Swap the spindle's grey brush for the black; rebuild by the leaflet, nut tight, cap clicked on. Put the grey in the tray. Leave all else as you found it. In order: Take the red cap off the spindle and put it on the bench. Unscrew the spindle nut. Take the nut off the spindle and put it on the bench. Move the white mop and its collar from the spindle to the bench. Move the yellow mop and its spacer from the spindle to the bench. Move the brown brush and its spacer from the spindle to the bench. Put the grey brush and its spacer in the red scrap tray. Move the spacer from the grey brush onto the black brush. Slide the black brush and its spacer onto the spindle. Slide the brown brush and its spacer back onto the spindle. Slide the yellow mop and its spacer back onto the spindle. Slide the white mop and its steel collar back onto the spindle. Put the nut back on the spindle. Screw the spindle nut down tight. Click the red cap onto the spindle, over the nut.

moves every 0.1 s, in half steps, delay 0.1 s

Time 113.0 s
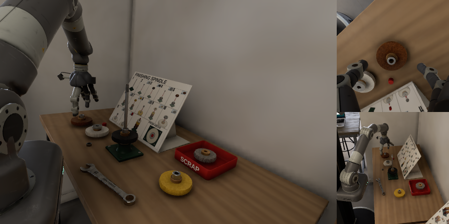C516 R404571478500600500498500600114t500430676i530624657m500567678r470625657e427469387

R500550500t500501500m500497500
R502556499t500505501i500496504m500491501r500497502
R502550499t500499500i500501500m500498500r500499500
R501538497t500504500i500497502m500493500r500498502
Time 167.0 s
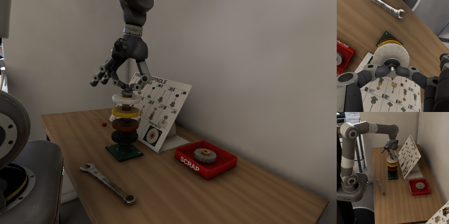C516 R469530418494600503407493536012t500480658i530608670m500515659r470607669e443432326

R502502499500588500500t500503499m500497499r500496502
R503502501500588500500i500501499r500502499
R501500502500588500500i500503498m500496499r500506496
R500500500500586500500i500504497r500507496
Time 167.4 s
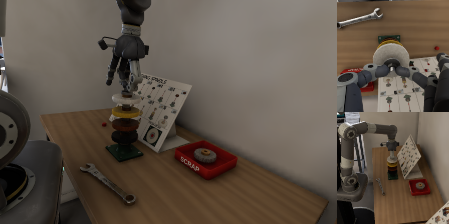C516 R469530418497600506451493587013t500480658i530604672m500516659r470602673e442432324

R502502499500586500500i500504497r500505497
R502502499500586500500i500503498
R503502501500586500500r500502499
R502502499500586500500i500502499
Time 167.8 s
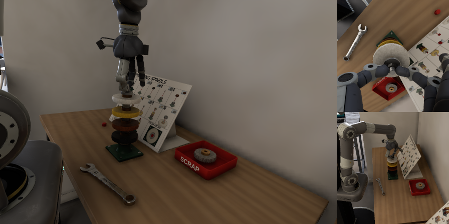C516 R469530418501600507508493599013t500480658i530608669m500516660r470608669e441431323

R502502499500586500500
R502502499500588500500
R502502499500590500500
R502502499500592500500
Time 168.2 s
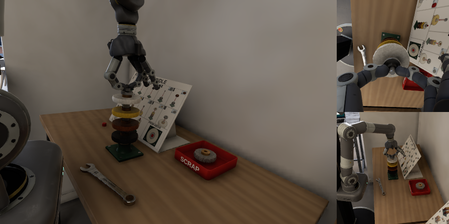C516 R470530418505600504575493566013t500480658i530610668m500516660r470610668e441431324

R502502499500592500500
R502502499500594500500
R502502499500594500500e495502515
R502502499500594500500
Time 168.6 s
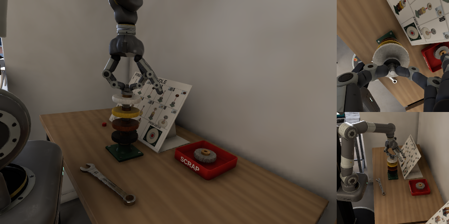C516 R470530418507600500600493500013t500480658i530610668m500516660r470610668e442432326

R501502497500604500500
R501502497500602500500
R501502497500602500500
R500502500500604500500
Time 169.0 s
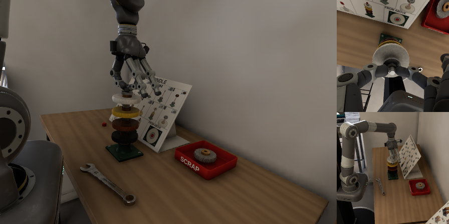C516 R470530417505600495573493432013t500479658i530610668m500515660r470610668e441432329

R499502498498604501500
R499502498500600500500
R500502500500584500500
R501502497501562502500
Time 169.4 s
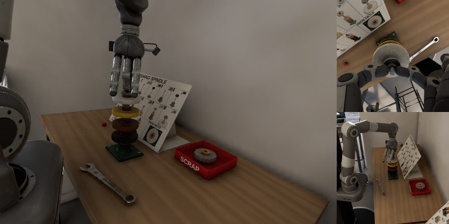C516 R469531417501600493502493400013t500479658i530610668m500515660r470610668e442433331

R502502499500534500500
hold
hold
R502502499500496500500t500502499m500497499
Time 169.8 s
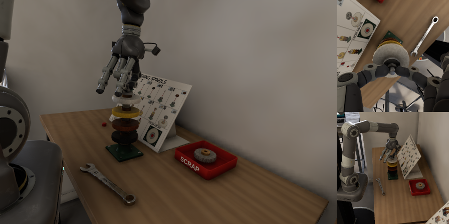C516 R469531417498600493472493404013t500479658i530610668m500515660r470610668e442433332

R502502499500490500500t500501500m500499500
R502502499500476500500t500499500m500501500
R502502499500458500500t500498500m500502500
R502502499500430500500t500496500m500503500
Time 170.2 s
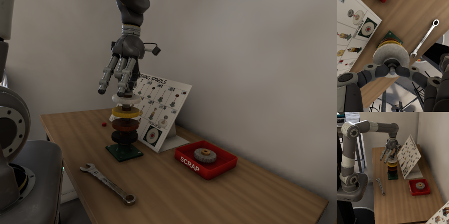C516 R469531417499600493480493402014t500479658i530610668m500516660r470610668e442433332

R502500499500406500500t500496500m500504500
R500500500500398500500t500496500
R500500500500398500500
R500500500500398500500t500499500i500503498m500502500r500503498
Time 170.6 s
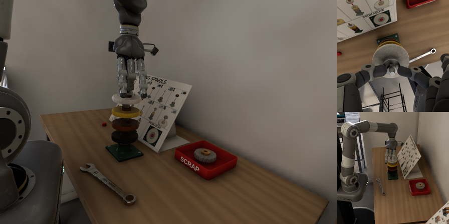C516 R470531417503600494544493410022t500475658i530610668m500520660r470610668e442433330

R502500499500400500500t500501500i500508494r500508494
R500498500500402500500i500510492r500511492
R501498502500404500500i500510493r500510492
R500500500500406500500t500501500r500507494
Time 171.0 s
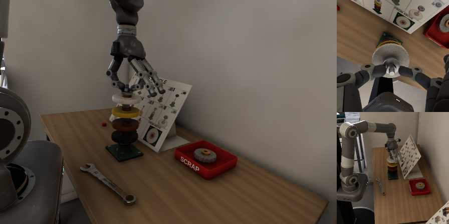C516 R470531417506600497591493459024t500474658i530615664m500522660r470615665e441432328

R500500500500406500500i500503497
R500500500500408500500i500501499
R499500503500410500500r500501499
R498500501500412500500
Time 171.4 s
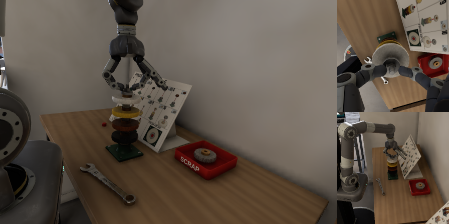C516 R470531418506600503592493540024t500475658i530623658m500522660r470624658e441432325

R500500500500412500500i500501500
R500498500500412500500
R500500500500412500500
R500500500500414500500
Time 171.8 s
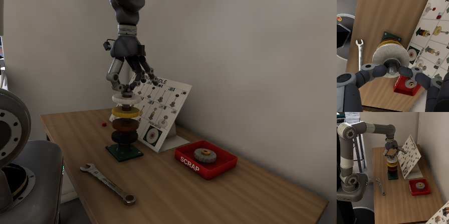C516 R470531418504600506552493585024t500475658i530625657m500522660r470624657e441431323

R500500500500414500500i500501499
R498500501500416500500
R500500500500416500500
R499500498500412500500
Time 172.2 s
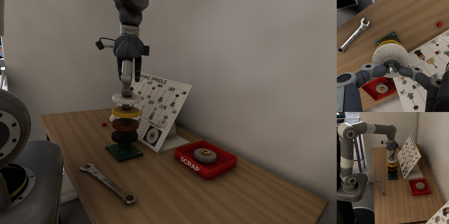C516 R469531418498600507480493598024t500475658i530624658m500522660r470624657e441431324

R499500498500412500500
R499500498500412500500
R500500500500410500500
R500500500499410498500
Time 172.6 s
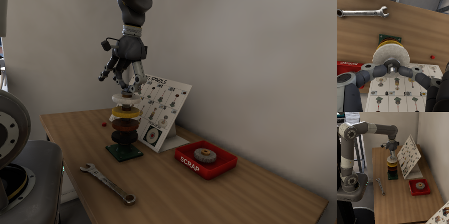C516 R469531418495600505428493569024t500475658i530623658m500522660r470624657e442432325

R500500500499410498500
R499500498500414500500
R501500497500428500500
R502500499498452501500
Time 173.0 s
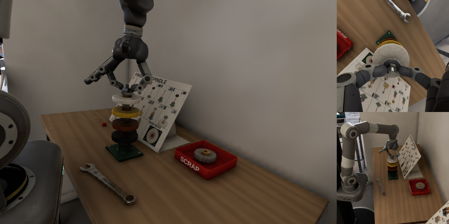C516 R469531418493600500400493498024t500475658i530623658m500522660r470624657e444432328

R500500500498478501500
hold
hold
hold
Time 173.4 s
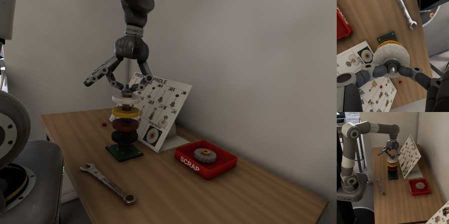C516 R469531417493600498403493476024t500475658i530623658m500522660r470624657e445433329

R500500500500504500500t500505500m500495500
R500500500500506500500
Rm500495500
Rt500499500m500495500
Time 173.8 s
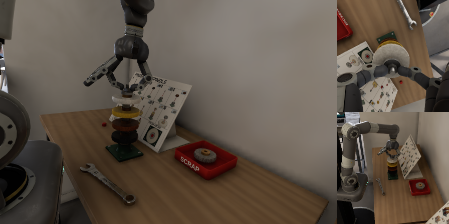C516 R469531417493600498403493478017t500478658i530623658m500519660r470624657e445433329

Rt500499499i500501499m500499499
Rt500502498i500499501m500496497r500497503
R500500500t500505498i500495504m500493496r500493506
R500500500500504500500t500505498i500491507m500492496r500493506
R500500500500520500500t500506498i500492507m500492497r500492506
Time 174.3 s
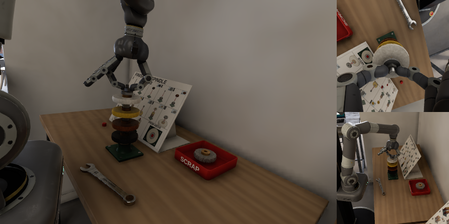C516 R469531417493600498403493478014t500479657i530621660m500516659r470622660e445433329

R500500500500540500500i500492506m500492497r500492506
R500500500500564500500i500492506r500492506
R500500500500584500500i500495503r500492505
R501500502500592500500t500506497i500499500r500492505
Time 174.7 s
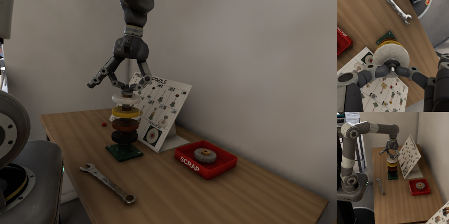C516 R469531418493600500401493509013t500480657i530609670m500516659r470612667e444432328

R501500502500590500500r500492505
R501500502500590500500i500503498m500491496r500492505
R501502502500590500500
R503502501500588500500
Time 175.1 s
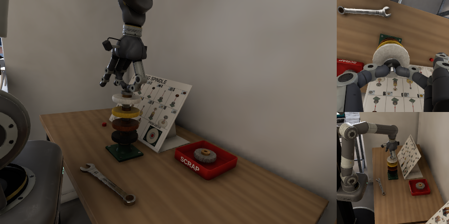C516 R469531418494600504424493565013t500480657i530603674m500516659r470603672e443432325

R503500501500586500500
R503500501500586500500
R502502499500586500500
R502502499500586500500
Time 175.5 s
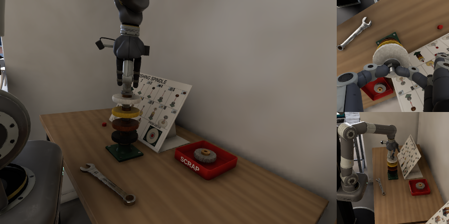C516 R469531418498600507483493598013t500480658i530604673m500515659r470599675e441431324

R502502499500586500500
R502502499500588500500
R502502499500588500500
R502502499500588500500
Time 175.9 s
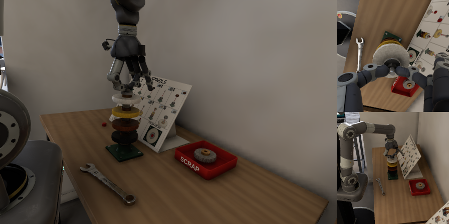C516 R469531418504600506555493583013t500480657i530604673m500515659r470599675e441431324

R502502499500590500500
R502502499500592500500
R502502499500592500500
R502502499500594500500
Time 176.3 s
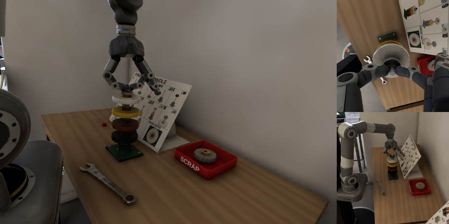C516 R470531418507600502596493527013t500480658i530604673m500515659r470599675e441432325

R501502497500596500500e496504517
R501502497500598500500
R501502497500604500500
R501502497500600500500
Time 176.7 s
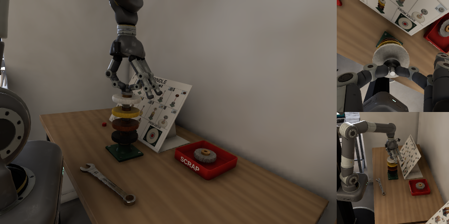C516 R470531417506600497589493456012t500479658i530604673m500515659r470599675e441432328

R499502498500600500500
R499502498500602500500
R499502498500604500500
R500502500500594500500m500492497r500500499
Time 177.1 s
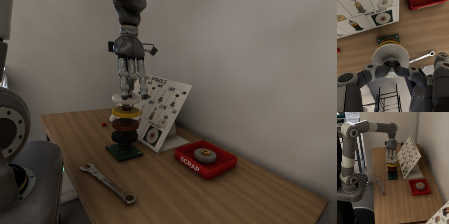C516 R469531417503600493531493405012t500479658i530604673m500515659r470599675e441433331

R500502500501574502500
R500502500501550502500t500507497r500499500
R500502500500522500500r500496501
hold
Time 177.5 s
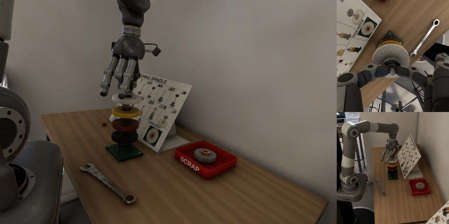C516 R469531417498600493474493404012t500480658i530604673m500515659r470598675e442433332

hold
R499502498500496500500t500505497i500503498m500493497
R501502497500490500500t500502499i500501499m500497499r500501500
R502502499500476500500t500499500i500501500m500501500
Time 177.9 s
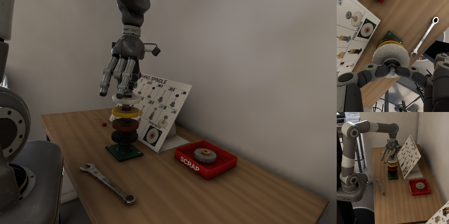C516 R469531417498600493473493404012t500480658i530604673m500515659r470594676e442433332

R502502499500458500500t500498500m500502500
R502502499500430500500t500497500i500502499m500504500
R500502500500406500500t500496500m500504500
R498500501500398500500t500496500i500501499m500504500r500502499
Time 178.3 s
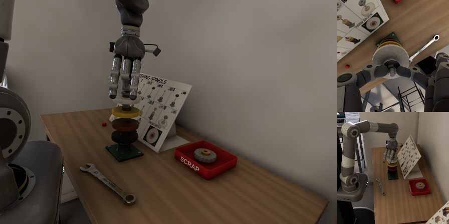C516 R470531417501600493515493401018t500477658i530604673m500518659r470595676e442433331

R500498500500396500500t500497500i500501499
R502498499500398500500t500499500i500505497r500507497
R502500499500402500500t500501500i500512492r500515491
R500500500500404500500i500512491r500519489
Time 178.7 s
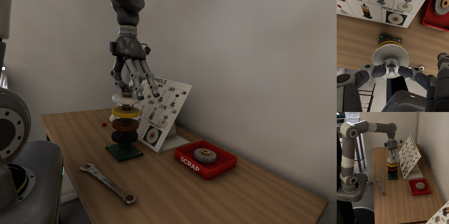C516 R470531417506600496581493442024t500474657i530608670m500521659r470600674e441433329

R500500500500404500500i500508494r500518488
R498500501500404500500i500505496r500513491
R501500502500406500500i500505496m500501501
R501500502498408501500i500505496r500504496
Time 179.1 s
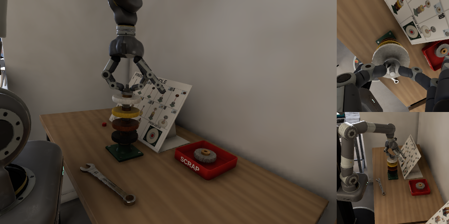C516 R470531418507600501599493513023t500475657i530617664m500521659r470621660e441432326

R500500500500410500500i500505496r500502498
R498500501500410500500i500505496r500502498
R500498500500412500500i500504496
R500500500500412500500i500503497
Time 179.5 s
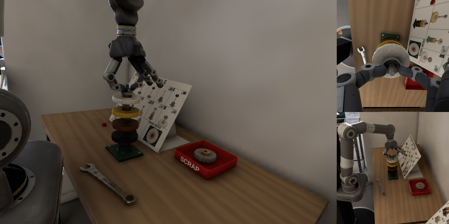C516 R470531418505600505566493575024t500475657i530622660m500522660r470624658e441432324

R500500500500412500500
R500500500500414500500
R500500500500416500500
R497500499498416501500
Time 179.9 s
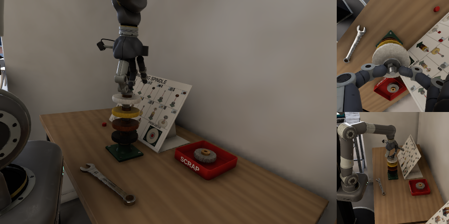C516 R469531418501600507504493600024t500475657i530624657m500522660r470624657e441431323

R499500498498414501500
R500502500500412500500
R500500500500412500500
R499500498500412500500
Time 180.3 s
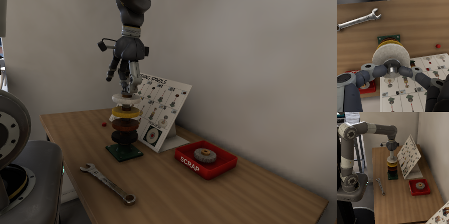C516 R469531418496600506441493580024t500475657i530624657m500522660r470624657e442432325

R500500500500412500500
R500500500500410500500
R499500498500408500500
R499500498500414500500
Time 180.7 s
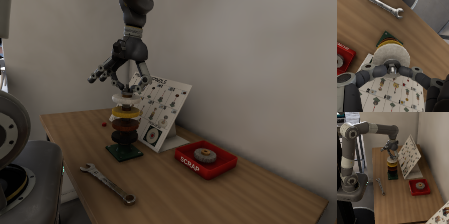C516 R469531418493600502403493523024t500475657i530624657m500522660r470624657e443432327

R502500499500430500500
R500500500500452500500
R498500501498478501500
R500500500
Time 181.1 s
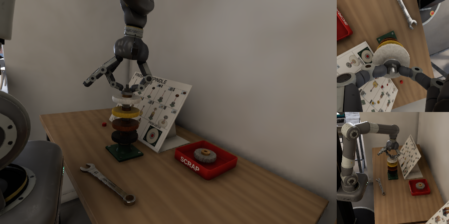C516 R469531417493600499403493476024t500475657i530624657m500522660r470624657e444433328

hold
hold
R499500498500488500500
R499500498500478500500
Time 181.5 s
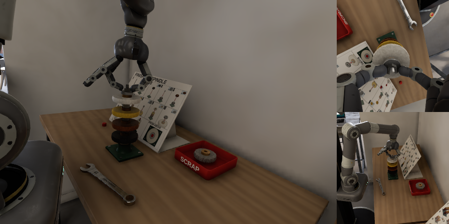C516 R469531417493600498403493475024t500475657i530624657m500522660r470624657e445433329

R500500500500486500500
hold
hold
Rt500504501m500496500
Rt500505501m500495500
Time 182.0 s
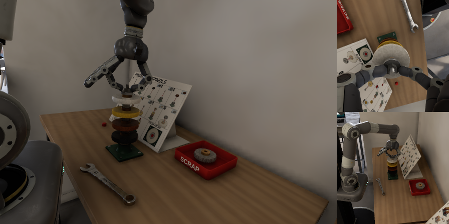C516 R469532417493600497406493466024t500475657i530624657m500522660r470624657e445433329

Rt500505500m500495500
Rt500504500m500495500
Rt500499499m500499499
Rt500504497i500497503m500491495r500497503
Rt500510494i500493506m500483490r500493506
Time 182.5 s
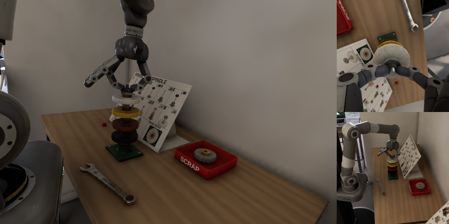C516 R469531417493600497406493467015t500479658i530624657m500517661r470624657e445433329

Rt500514492i500493506m500478486r500493506
R500498500500504500500t500513493i500492506m500480488r500492506
R500500500500522500500t500515492i500492506m500479488r500492506
R500500500500544500500i500492506r500492506
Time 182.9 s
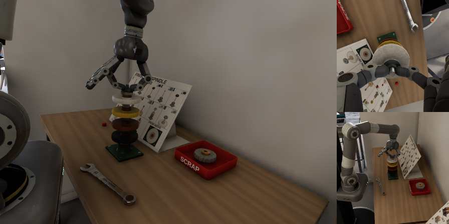C516 R469531417493600497406493468012t500480657i530617663m500515659r470617664e445433329

R500500500500568500500i500492505r500492505
R500500500500584500500i500492505r500492505
R500500500500590500500i500493504r500493504
R500500500500590500500i500493504r500492504
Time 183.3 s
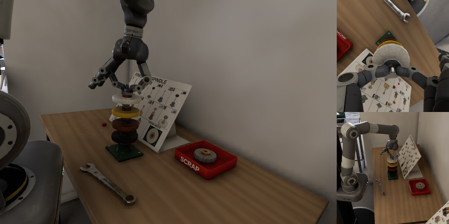C516 R469531418493600501402493516012t500480658i530607670m500515659r470607671e444432328

R500500500500590500500
R502500499500590500500i500495502r500495503
R503500501500588500500r500495502
R501502502500586500500i500497501
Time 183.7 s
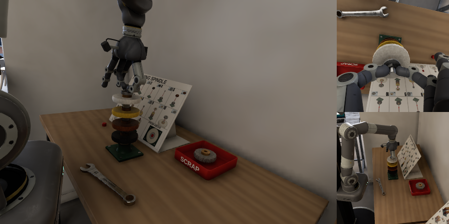C516 R469531418495600505436493576012t500480658i530600674m500515659r470599675e442432325

R503502501500586500500i500496501
R503502501500588500500
R503502501500588500500
R502502499500586500500
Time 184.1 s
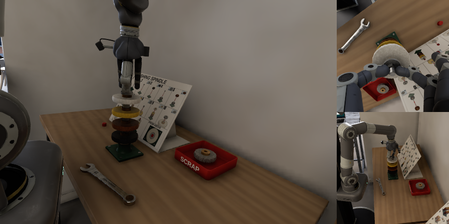C516 R469531418500600507498493600012t500480658i530594676m500515659r470595676e441432324

R502502499500586500500
R502502499500588500500
R502502499500588500500
R502502499500590500500
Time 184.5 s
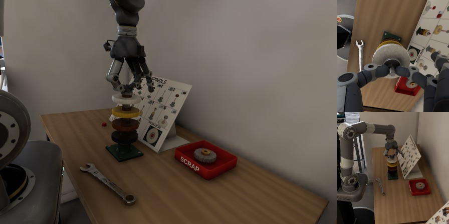C516 R469531418504600506561493579012t500480658i530594676m500515659r470595676e441432324

R502502499500592500500
R502502499500590500500
R502502499500590500500
R502502499500594500500e495502515
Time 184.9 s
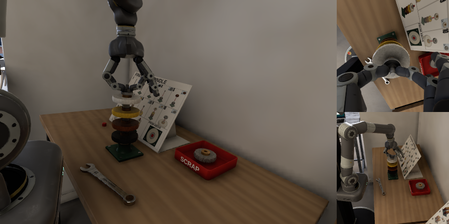C516 R470532418507600501598493520012t500480658i530594676m500515659r470595676e441432326

R501502497500596500500
R501502497500604500500
R501502497500602500500
R501502497500600500500
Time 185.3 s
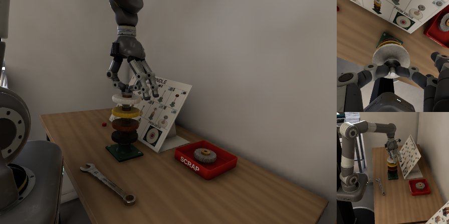C516 R470532417506600497590493458012t500480658i530594676m500515659r470595676e441432329

R501502497500600500500
R501502497500602500500
R501502497500604500500
R499502498500590500500
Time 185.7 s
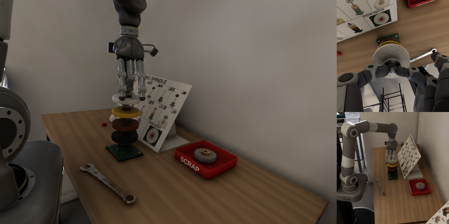C516 R469532417503600494535493407012t500480658i530594676m500515659r470595676e441433331

R499502498501570502500
R501502497501542502500
hold
hold
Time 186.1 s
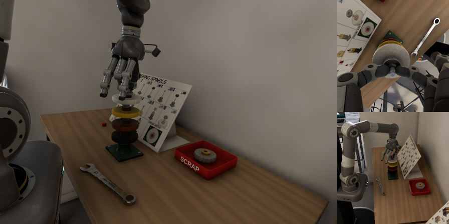C516 R469531417498600494473494404013t500479658i530594676m500516660r470595676e442433332

Rt500513492m500481489
R501506497t500506497m500491496
Rt500499500m500500501
Rt500498500m500502500
Rt500497500m500504500
